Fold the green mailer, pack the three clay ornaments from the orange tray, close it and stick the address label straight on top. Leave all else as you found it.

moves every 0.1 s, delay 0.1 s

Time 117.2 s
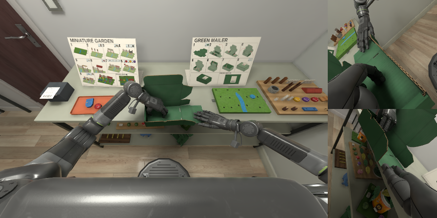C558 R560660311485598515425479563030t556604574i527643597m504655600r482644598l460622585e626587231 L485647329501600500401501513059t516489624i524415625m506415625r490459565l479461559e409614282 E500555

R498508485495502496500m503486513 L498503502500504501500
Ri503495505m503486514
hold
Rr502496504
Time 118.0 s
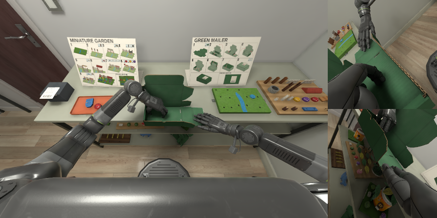C558 R559659308485598516428478566029t556604574i527642598m505654601r483644599l460622585e626585229 L485646328501600500401501512061t515491624i524415625m506415625r490459565l479461559e409615281 E500555

R501507495495498496500i501497503 L501503493500489501500
R505499500497497498500 L500510495500493502500
R511491507499495500500r501497503 L499514498500498503500
R519485514499492499500i500498502m501487512r499500500e504489507 L498513500
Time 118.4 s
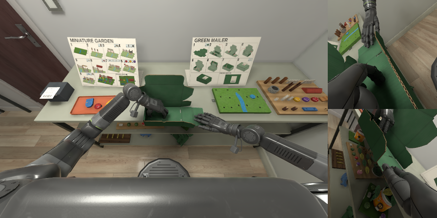C558 R561658309483597516427477564025t556604574i528640601m508647608r484641601l460622585e627582231 L485647326500600501400500502062t515492624i524415625m506415624r490459566l479461560e408616278 E500555

R525482520499489499500i499503497m499489509r498503497e501498504 L497513500
R527480522499488500500i499504496 Lt500500501i500499501
R525481521499489501500m498510491r499502498 L497513500499500503500
R520484517499490500500m498514488
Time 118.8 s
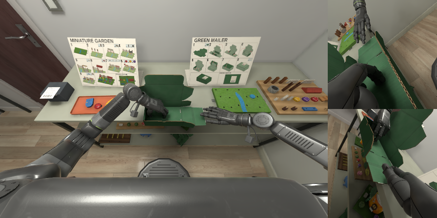C558 R571650317481597512418477552023t556604574i527643597m506640614r483644598l460623585e627583234 L485647327500600501400500502061t515492624i524416625m506416625r490459566l479461560e407616278 E500555

R511490510m498512489r500501499 Lm501498501
Ri499500500m499506494
Li499498501m500497502
R499500501500500500500
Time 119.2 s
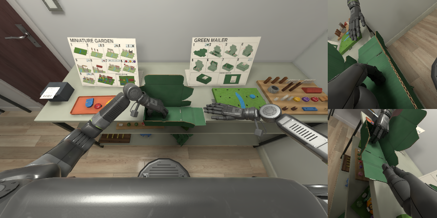C558 R574647319480597511415478548029t556604574i527643597m505653603r482645597l460623585e626584235 L485647327500600501400500502061t515492625i524416625m506416625r490459566l479461560e407616278 E500555

Li499497501
hold
Lm501496501
Lt500500499
R499501503 Li499496500
R498501503
